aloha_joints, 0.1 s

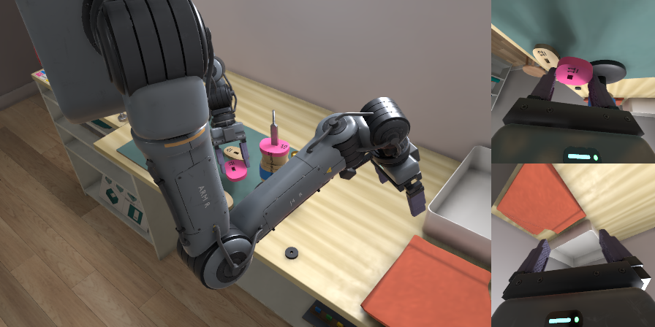R joints -2 6 -15 113 29 -90 -13, 469 -215 287, 34 0 -94, 0 100 0, 94. L joints 41 56 -107 91 -18 8 17, 258 231 86, -5 -57 -82, 100 -9 1, 62. Torso joints 748. Base. Camera -22 -716 948, 24 72 -65, 93 -37 -7
[0.716, 0.984, -1.871, 1.581, -0.319, 0.139, 0.295, 0.66, -0.030, 0.109, -0.257, 1.967, 0.500, -1.575, -0.219, 1.00, 0.748, 0.000, 0.000, 0.000]

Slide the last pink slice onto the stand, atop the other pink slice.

[0.839, 0.969, -1.929, 1.616, -0.452, 0.173, 0.217, 0.55, -0.028, 0.111, -0.259, 1.969, 0.501, -1.578, -0.218, 1.00, 0.747, 0.000, 0.000, 0.000]
